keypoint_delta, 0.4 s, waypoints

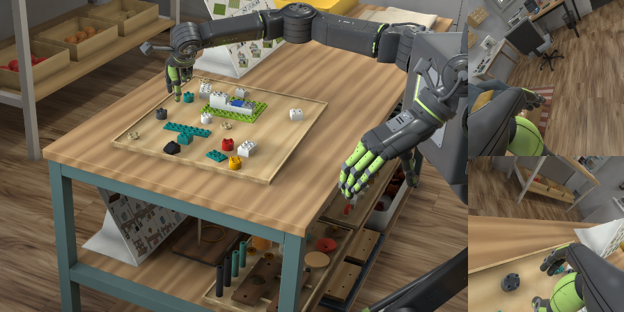R -125 834 1845, 3 100 1, -26 0 97, 42, tips 15 18 124, 24 75 125, 6 75 125, -10 40 66, -22 39 60. L 268 619 1039, 0 100 0, 98 0 19, 96, tips 15 12 123, 21 -106 124, 4 -106 125, -13 -107 122, -28 -104 102. Base. Camera 912, 2 49 87, 100 -4 0

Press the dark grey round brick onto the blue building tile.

R467522484502501507487501492t500500500i500501500m500501500r500501499l500501500 L500500500 B500500500
